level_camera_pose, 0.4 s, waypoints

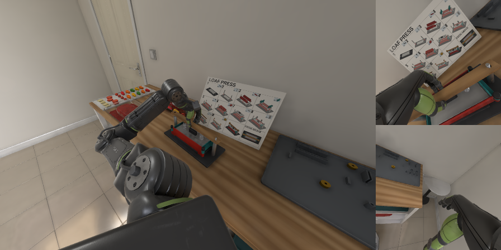R 339 133 -272, 0 100 0, 94 0 33, 96, tips 15 -12 123, 21 106 124, 4 106 125, -13 107 122, -28 104 102. L 25 369 501, -2 100 2, -70 0 -71, 23, tips 15 -27 125, 25 -64 126, 7 -65 125, -10 -43 56, -22 -42 51. Base. Head 71 37. Camera 499, 0 61 80, 100 0 0
R585533182500600500594500533096t500500500i500500500m500500500r500500500l500500500 L506592375498600502430500429023t500500500i500500500m500500500r500500500l500500500 B500500500 E500500

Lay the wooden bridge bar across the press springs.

L507593375498600502429500429008t502481494i498512496m500508497r500501500
